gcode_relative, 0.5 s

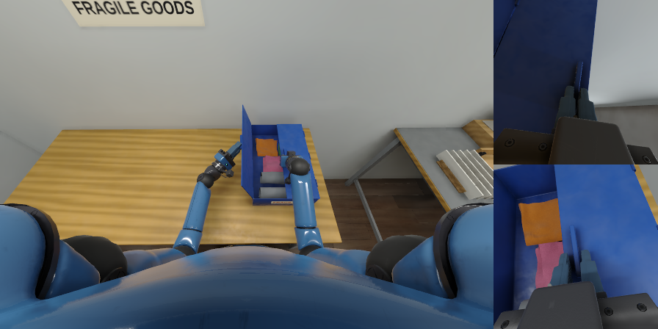R 584 -205 125, 70 -1 -71, 0 -100 1, 18. L 585 34 222, 71 -67 23, 0 33 94, 8. Base. Head 0 58. Camera 100 0 830, 53 0 -85, 0 -100 0

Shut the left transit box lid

T1 G91 G1 X-35.1 Y-21.8 Z47.0 A0.0 B0.0 C0.0 S49.7
T2 G91 G1 X0.0 Y0.0 Z0.0 A0.0 B0.0 C0.0 S4.8
